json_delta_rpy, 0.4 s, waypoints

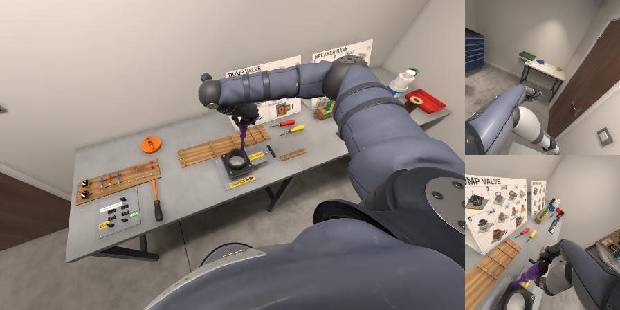R 519 -239 1128, 5 -8 -100, 7 -99 8, 20, tips 14 29 124, 23 65 125, 6 63 125, -11 43 56, -22 42 51. L 397 405 1463, 74 40 -54, 48 -88 0, 96, tips 15 12 123, 21 -106 124, 4 -106 125, -13 -107 122, -28 -104 102. Base. Head -22 57. Camera 113 -25 1615, 50 -21 -84, -38 -92 0

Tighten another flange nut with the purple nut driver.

{"right": {"position": {"x": 1.6, "y": -2.7, "z": 0.9}, "rotation": {"roll": 0.2, "pitch": -0.3, "yaw": 27.5}, "grip": 0.05, "thumb": {"thumb_x": 4.2, "thumb_y": 26.4, "thumb_z": -9.8}, "index": {"index_x": -2.5, "index_y": -18.7, "index_z": -7.1}, "middle": {"middle_x": 0.0, "middle_y": -8.0, "middle_z": -3.0}, "ring": {"ring_x": 0.3, "ring_y": -0.2, "ring_z": 0.3}, "little": {"little_x": 0.4, "little_y": 0.0, "little_z": -0.1}}, "left": {"position": {"x": 1.5, "y": -1.4, "z": 0.1}, "rotation": {"roll": 0.0, "pitch": 0.1, "yaw": 0.0}}, "base": {"forward": 0.1, "left": 0.0, "turn_left": 0.0}, "head": {"pan": 0.1, "tilt": -0.1}}
